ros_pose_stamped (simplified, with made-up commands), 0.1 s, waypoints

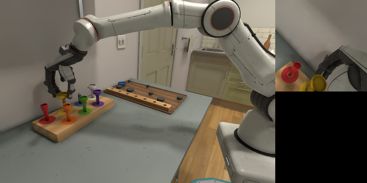R 862 103 978, 3 0 -100, 100 -6 3, 42, tips 20 35 176, 34 98 178, 8 98 178, -14 61 79, -31 59 72. Base. Camera 405 593 1248, 24 -89 -39, -96 -27 3
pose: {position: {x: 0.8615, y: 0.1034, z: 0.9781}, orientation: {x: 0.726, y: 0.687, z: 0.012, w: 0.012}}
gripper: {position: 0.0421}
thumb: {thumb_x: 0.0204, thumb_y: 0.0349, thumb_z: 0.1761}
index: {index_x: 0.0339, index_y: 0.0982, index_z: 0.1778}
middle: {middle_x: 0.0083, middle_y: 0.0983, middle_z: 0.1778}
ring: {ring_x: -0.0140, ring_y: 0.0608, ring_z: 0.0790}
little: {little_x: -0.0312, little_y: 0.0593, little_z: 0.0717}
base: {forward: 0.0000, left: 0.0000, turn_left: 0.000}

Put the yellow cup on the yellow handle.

pose: {position: {x: 0.8632, y: 0.1020, z: 0.9748}, orientation: {x: 0.727, y: 0.687, z: 0.011, w: 0.014}}
gripper: {position: 0.0277}
thumb: {thumb_x: 0.0214, thumb_y: 0.0488, thumb_z: 0.1732}
index: {index_x: 0.0329, index_y: 0.0903, index_z: 0.1761}
middle: {middle_x: 0.0091, middle_y: 0.0913, middle_z: 0.1752}
ring: {ring_x: -0.0144, ring_y: 0.0605, ring_z: 0.0793}
little: {little_x: -0.0305, little_y: 0.0590, little_z: 0.0720}
